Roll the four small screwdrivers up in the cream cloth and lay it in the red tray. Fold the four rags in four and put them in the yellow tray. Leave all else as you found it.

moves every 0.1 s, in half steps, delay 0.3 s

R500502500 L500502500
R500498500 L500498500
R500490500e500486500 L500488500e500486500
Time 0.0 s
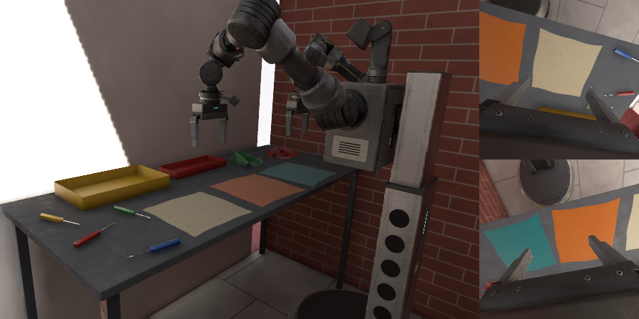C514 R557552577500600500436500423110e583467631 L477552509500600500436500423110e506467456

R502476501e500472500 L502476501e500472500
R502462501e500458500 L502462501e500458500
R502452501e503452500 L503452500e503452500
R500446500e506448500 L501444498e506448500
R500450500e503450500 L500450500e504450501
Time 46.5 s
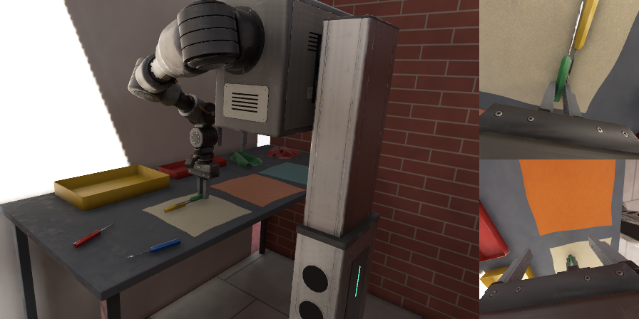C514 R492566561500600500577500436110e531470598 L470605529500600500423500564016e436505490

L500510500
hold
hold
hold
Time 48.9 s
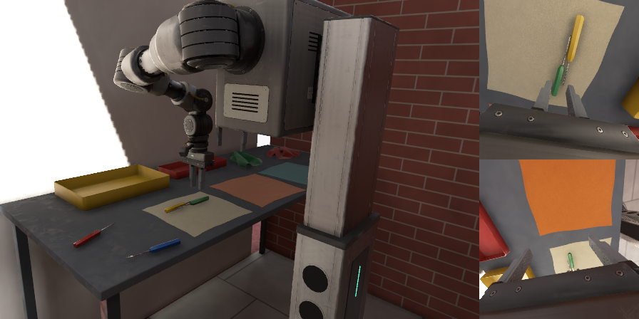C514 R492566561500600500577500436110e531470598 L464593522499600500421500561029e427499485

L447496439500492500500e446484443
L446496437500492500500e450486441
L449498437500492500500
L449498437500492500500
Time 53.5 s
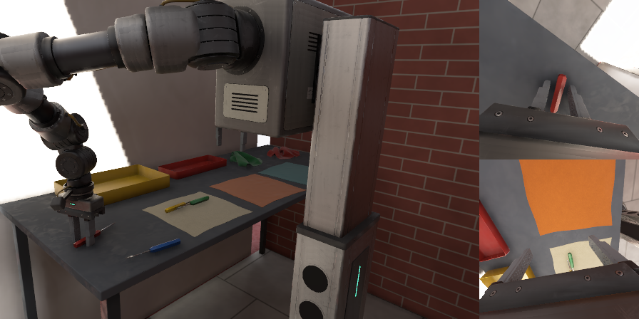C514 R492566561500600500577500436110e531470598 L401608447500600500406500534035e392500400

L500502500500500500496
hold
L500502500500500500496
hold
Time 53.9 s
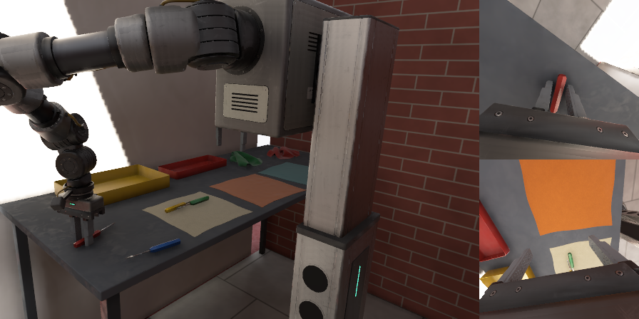C514 R492566561500600500577500436110e531470598 L401608447500600500406500534023e392500400

L502502501500500500496
hold
L500502500500500500496
Le497490503
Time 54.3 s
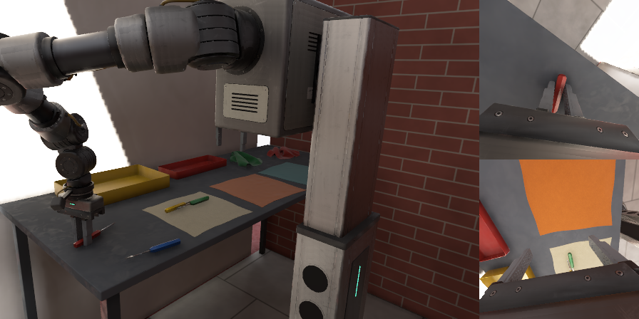C514 R492566561500600500577500436110e531470598 L401608447500600500406500534016e392500400

L500502500500500500496
L500502500500500500505
hold
hold
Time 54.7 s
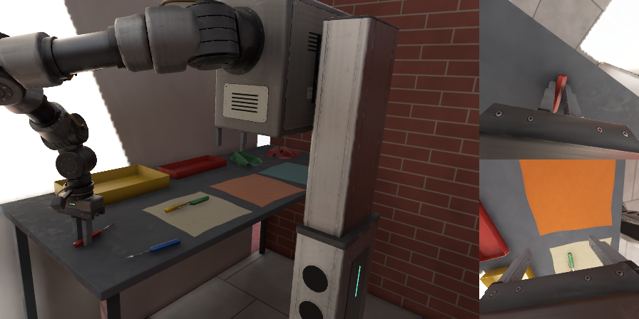C514 R492566561500600500577500436110e531470598 L401608447500600500406500533016e391500401

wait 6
L501486498
L503468500
L509450508
L518444518500504500500
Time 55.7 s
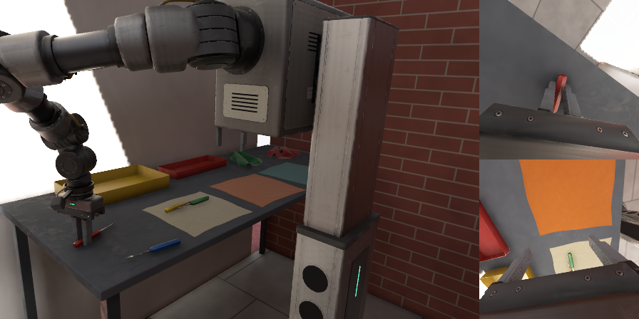C514 R492566561500600500577500436110e531470598 L401608447500600500406500533016e391499401

L534454537500508500500
L546474550500510500500
L554488557498510499500
L555494558498510499500e497498580
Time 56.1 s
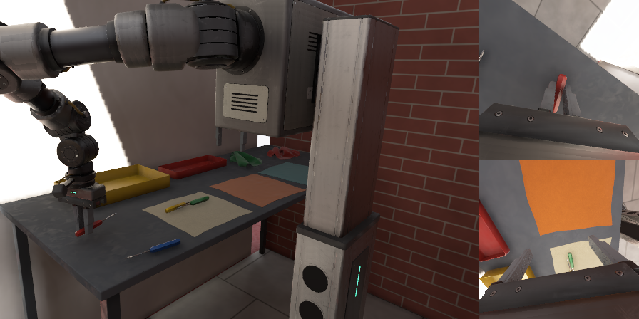C514 R492566561500600500577500436110e531470598 L403599448500600501406500534016e391494400

L557496560500512500500
L557498560500512500500
L557498560500512500500
L554500560500510500500
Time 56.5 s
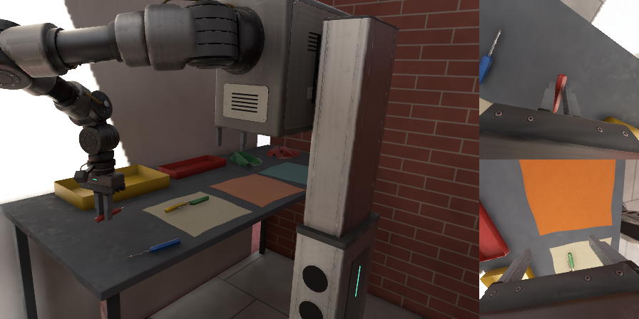C514 R492566561500600500577500436110e531470598 L413595459500600500409500541016e390494413

L556500561500512500500
L555502558500512500500
L557500560500512500500
L555500558500510500500e527502579
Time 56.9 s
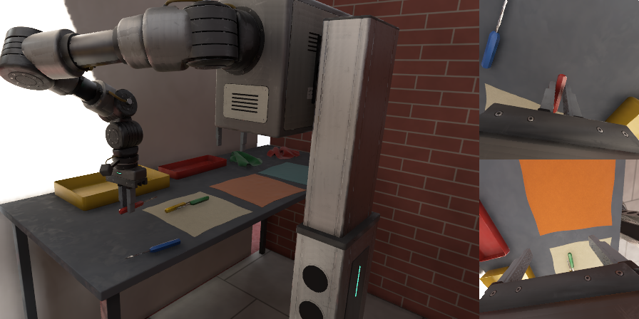C514 R492566561500600500577500436110e531470598 L425594471500600500412500548016e392495430

L555502558501510498500e531500577
L554504560500512500500
L555506558500512500500
L554510557502510501500
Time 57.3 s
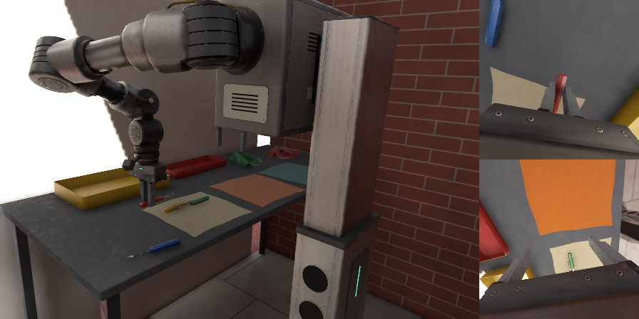C514 R492566561500600500577500436110e531470598 L438594484500600500417500556016e399497450

L546526548502508501500
L534540537500508500500
L519542521
L508532507
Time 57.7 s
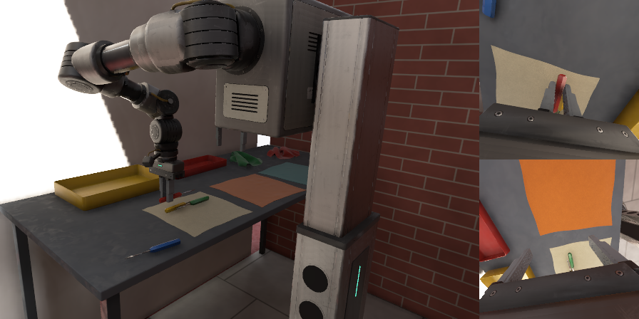C514 R492566561500600500577500436110e531470598 L447595495500600500421500561016e405499461

L498518499
hold
hold
hold
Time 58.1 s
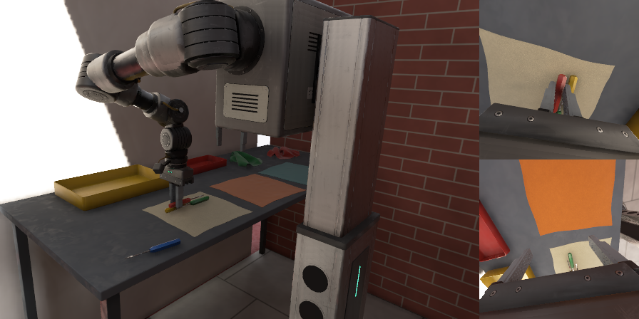C514 R492566561500600500577500436110e531470598 L452602500500600500423500564016e410505467

hold
L500504500
L500508500
L502514501
L502516501
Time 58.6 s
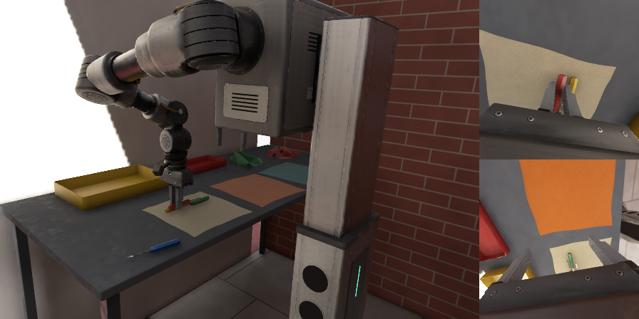C514 R492566561500600500577500436110e531470598 L452603500500600500423500564016e410505466

L500518500
L500516500
L500514500
L500510500
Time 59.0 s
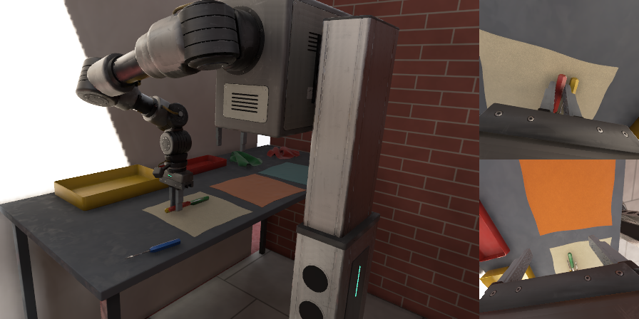C514 R492566561500600500577500436110e531470598 L452605500500600500423500564016e411507466

hold
L500502500
hold
hold
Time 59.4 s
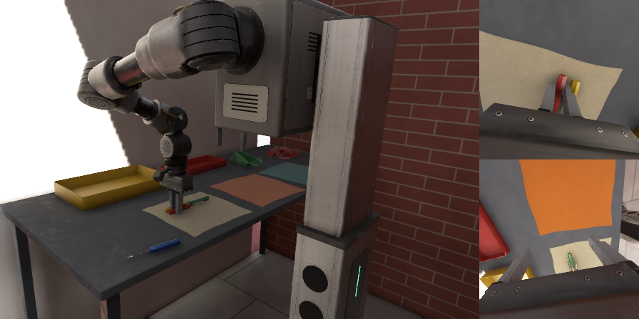C514 R492566561500600500577500436110e531470598 L452607500500600500423500564016e411509466

L501502498500500500510
L501502498500500500506
hold
hold
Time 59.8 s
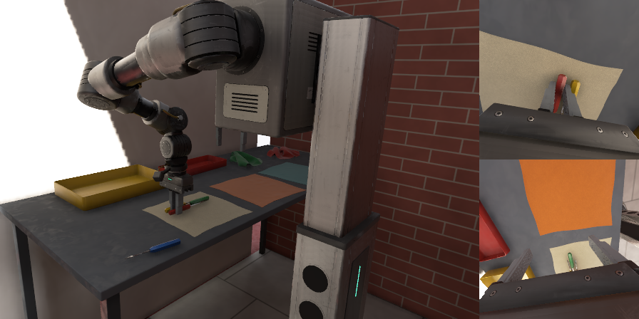C514 R492566561500600500577500436110e531470598 L452607500500600500423500564016e411509466

hold
hold
hold
L500486500
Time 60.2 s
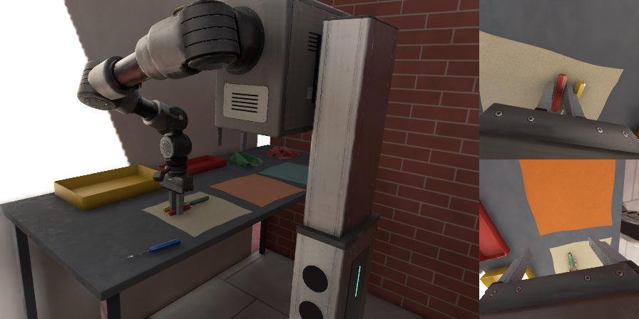C514 R492566561500600500577500436110e531470598 L452608500500600500423500564022e411509466

L501468498e492470503
L501448493e487456502
L502440483500502500504e484452497
L506448463500504500500e479462485
L507464440500506500505e476470476
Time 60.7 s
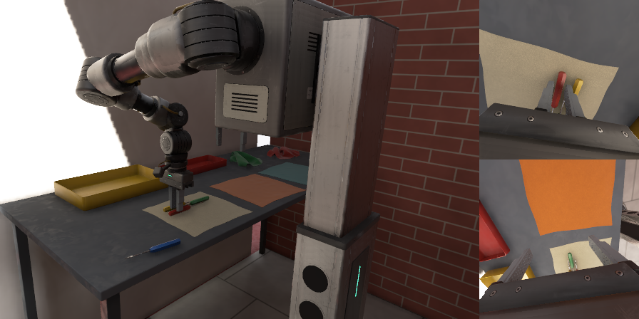C514 R492566561500600500577500436110e531470598 L452603499500600500423500564022e411506466

L507480427500506500500e476488469
L508486423500506500504e479494469
L511492423498506499500
L510496424498508499503
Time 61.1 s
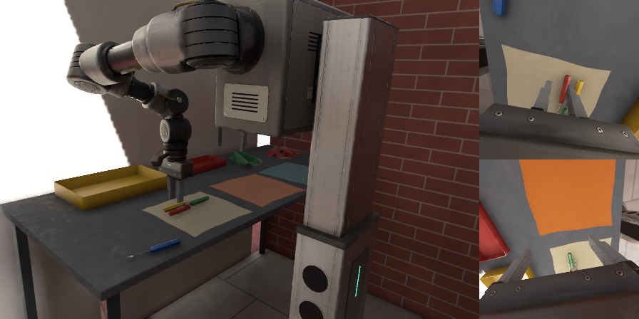C514 R492566561500600500577500436110e531470598 L453593491500600501425499566029e407499464

L510498424500508500500
L510498421500508500504
L510500421500506500500
L511500423498506499503e493506481
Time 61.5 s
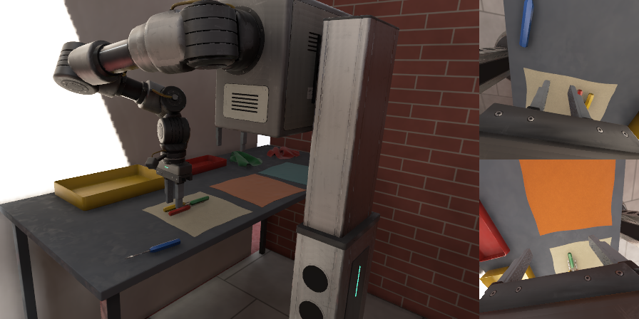C514 R492566561500600500577500436110e531470598 L455591475500600501428500570036e403499457

L510502424498506499500e497494492
L507506427499508502500e497500497
L506524441499506502500
L507542456
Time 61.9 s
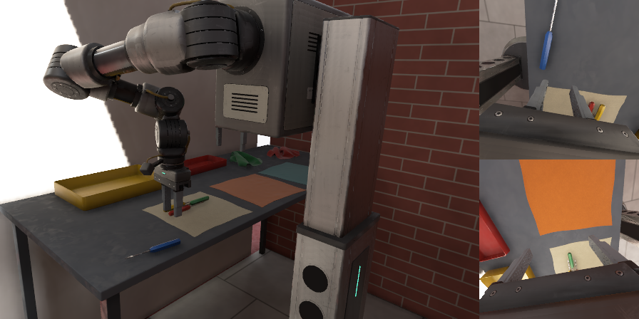C514 R492566561500600500577500436110e531470598 L457591460500600501432500573043e400501452

L504544477500502500500
L501532490
L500516500
hold
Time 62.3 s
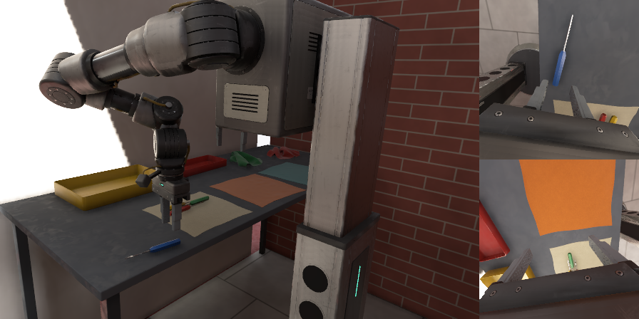C514 R492566561500600500577500436110e531470598 L458596449500600500434500575043e400506448

hold
hold
hold
L500510500
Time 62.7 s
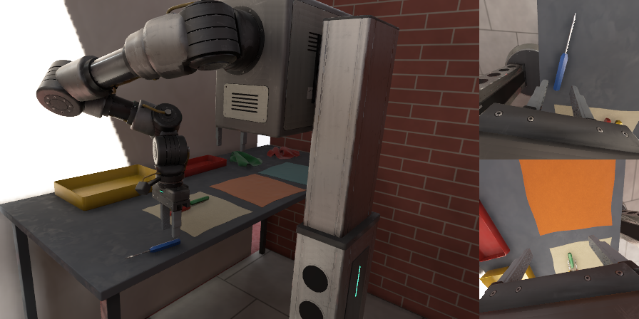C514 R492566561500600500577500436110e531470598 L458599448500600500435500576043e400510445

L502518501
L503526503
L505530504
L503536503
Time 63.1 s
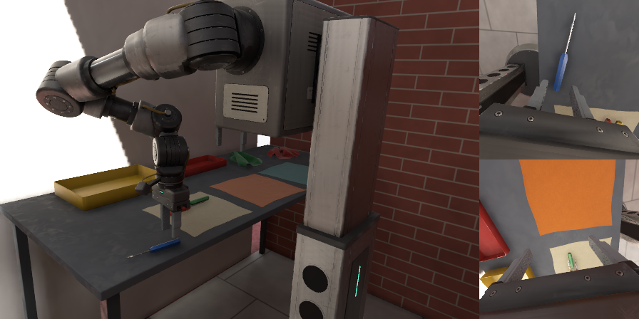C514 R492566561500600500577500436110e531470598 L458600448500600500435500576043e400510445

L502534501
L500526500
L500518500
hold
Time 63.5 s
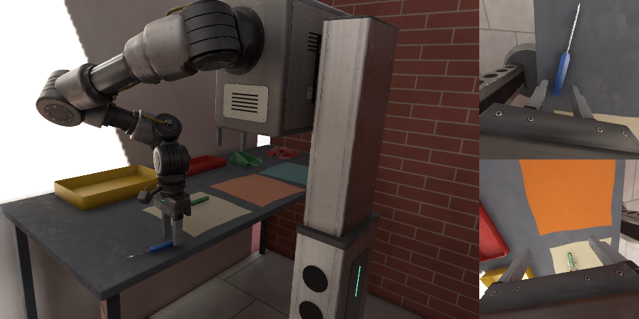C514 R492566561500600500577500436110e531470598 L459606449500600500435500576043e401515442

hold
hold
L501502498500500500496
hold
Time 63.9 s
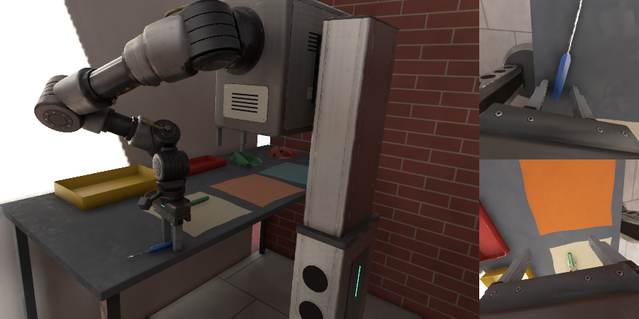C514 R492566561500600500577500436110e531470598 L459608449500600500435500576043e401518439

L500502500500500500496
L500502500
L500502500500500500496
hold
L500502500500500500496
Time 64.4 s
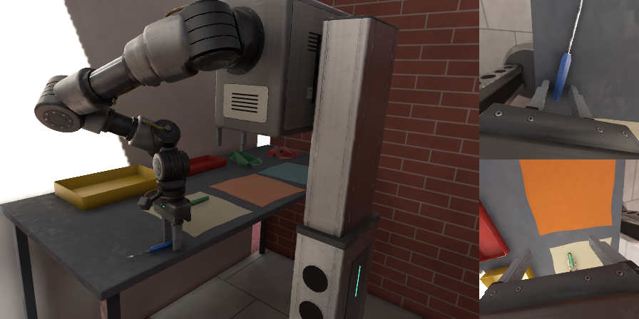C514 R492566561500600500577500436110e531470598 L459608449500600501435500576039e401518439

L500502500500500500496
hold
L500502500500500500496
L500502500500500500496
hold
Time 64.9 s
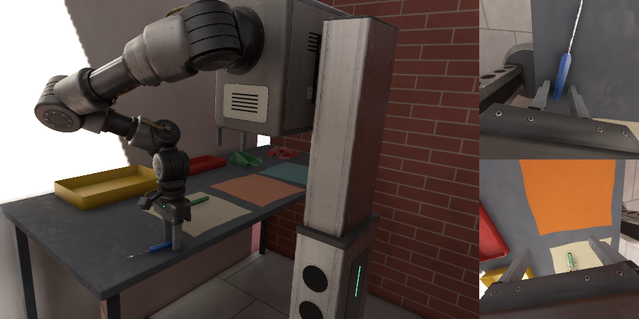C514 R492566561500600500577500436110e531470598 L459608449500600500435500576035e401518439

hold
L500502500500500500496
hold
L500502500500500500496
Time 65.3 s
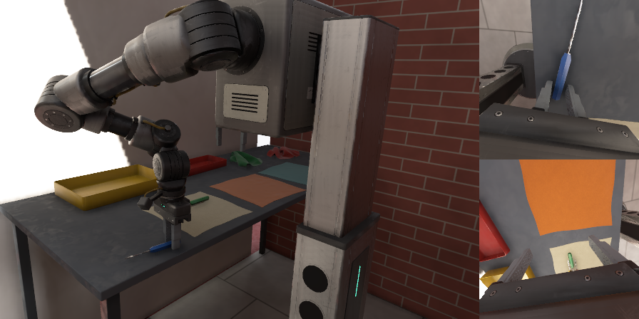C514 R492566561500600500577500436110e531470598 L459608449500600500435500576027e401518439

hold
L500502500500500500496
hold
L500502500500500500496
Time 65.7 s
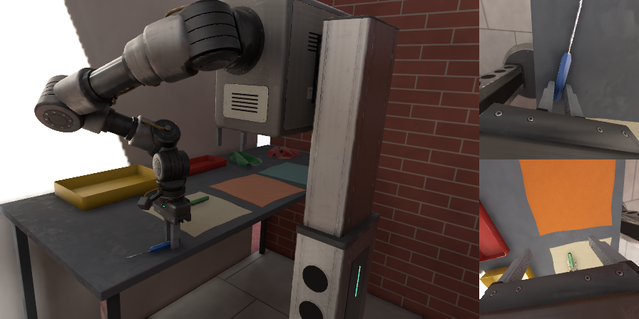C514 R492566561500600500577500436110e531470598 L459608449500600500435500576019e401518439

hold
L500502500500500500496
L500502500500500500505
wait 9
L501486498
L502468501
L504450514
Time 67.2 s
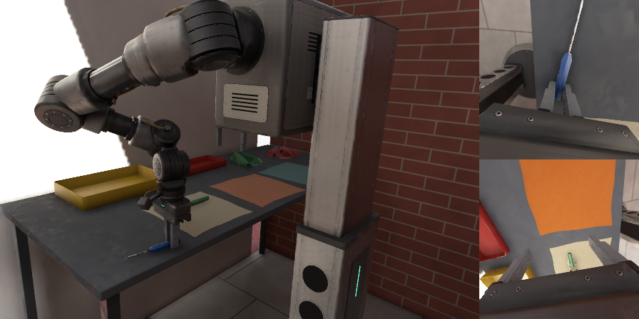C514 R492566561500600500577500436110e531470598 L459608449500600500434500576016e401518439

L506444529500498500500e507440572
L512456553500496500500
L515472571498496499500
L519488582498496499500
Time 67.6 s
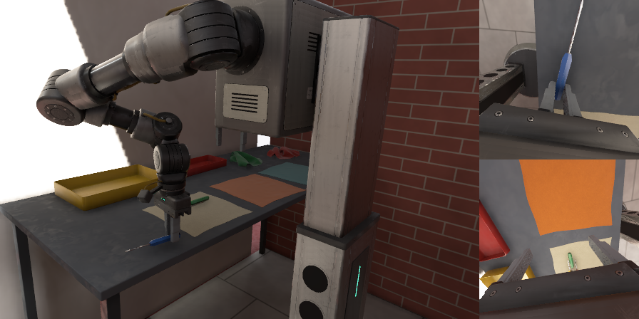C514 R492566561500600500577500436110e531470598 L459603450500600501434500576016e401514444

L519492585500494500500
L520498584
L519498582500496500500
L519500582500494500500
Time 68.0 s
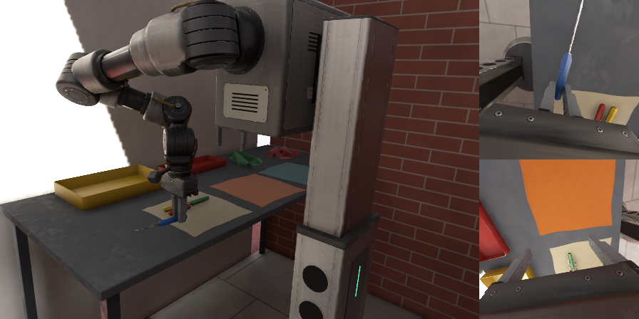C514 R492566561500600500577500436110e531470598 L462595463500600500433500574016e405504459

L518500584
L518500584503494500500
L519500585e534486543
L520500584500494500500
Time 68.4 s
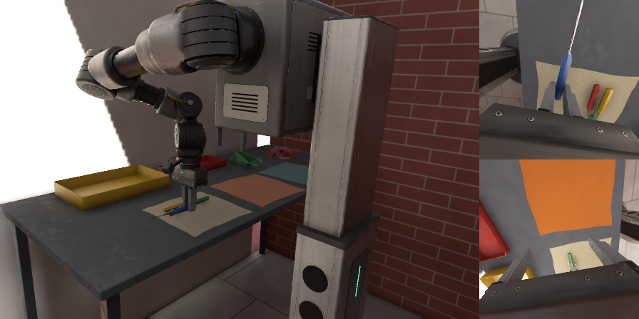C514 R492566561500600500577500436110e531470598 L467595481500600500429500571016e413501471

L519502582
L519502582500494500500
L519504582
L516506582503494500500
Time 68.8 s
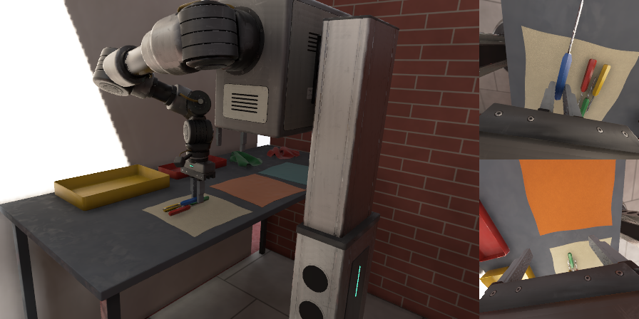C514 R492566561500600500577500436110e531470598 L470594496500600500427500569016e419500478

L517512581
L515528568500496500500
L512542550500496500500
L508544528
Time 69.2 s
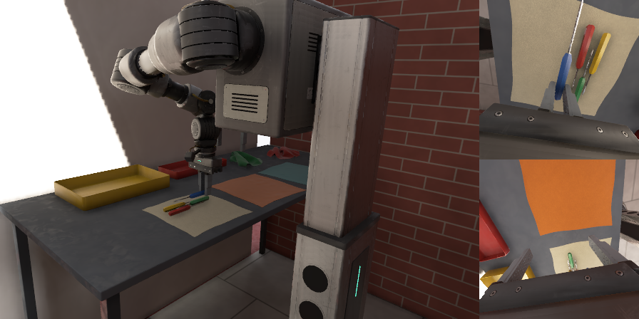C514 R492566561500600500577500436110e531470598 L474595515501600500424500565016e429500487

L502532510e516514506
L498518499
L498506499
hold
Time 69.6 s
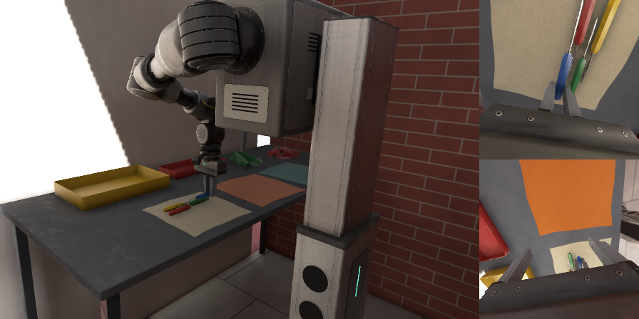C514 R492566561500600500577500436110e531470598 L477601524501600500423501564016e435504490

hold
L500504500
L500508500
L500512500
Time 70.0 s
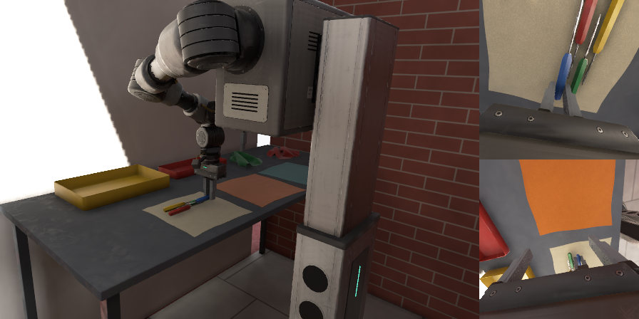C514 R492566561500600500577500436110e531470598 L477603524501600500423500564016e436505490

L500516500
L502518501
L502516501
L500512500
